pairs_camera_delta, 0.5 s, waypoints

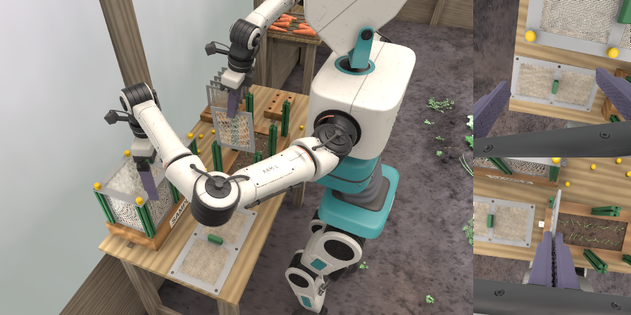R -14 -135 1079, -13 65 75, 40 -65 64, 3. L -211 52 984, 4 71 70, 7 -70 71, 128. Base. Camera 1025, -4 -71 -70

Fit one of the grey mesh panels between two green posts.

R: position x=+14 y=+73 z=+66 rotation rx=+1.8 ry=-2.6 rz=+2.6 grip=-3 | base forward=+0 left=+0 turn_left=+0.0
